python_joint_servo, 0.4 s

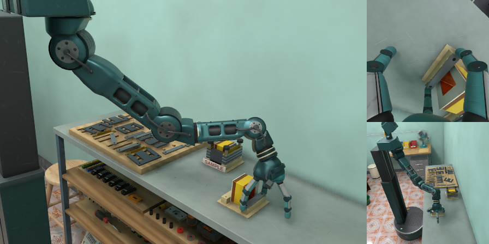R joints 39 45 52 -28 -68 -132, 503 -402 40, 0 0 -100, -13 99 0, 135, tips 0 -80 152, 63 36 155, -65 37 155. Torso joints 705. Base. Camera -315 -943 665, 61 71 -36, 77 -64 5
arm.servo_j([0.677, 0.787, 0.906, -0.497, -1.194, -2.310])
arm.gripper.move(0.135)
arm.move_thumb(0.000, -0.080, 0.152)
arm.move_index(0.063, 0.036, 0.155)
arm.move_middle(-0.065, 0.037, 0.155)
torso.move(0.705)
base.move(0.000, 0.000, 0.000)

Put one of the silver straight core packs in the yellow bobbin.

arm.servo_j([0.676, 0.786, 0.907, -0.498, -1.194, -2.310])
arm.gripper.move(0.144)
arm.move_index(0.070, 0.040, 0.154)
arm.move_middle(-0.072, 0.041, 0.154)
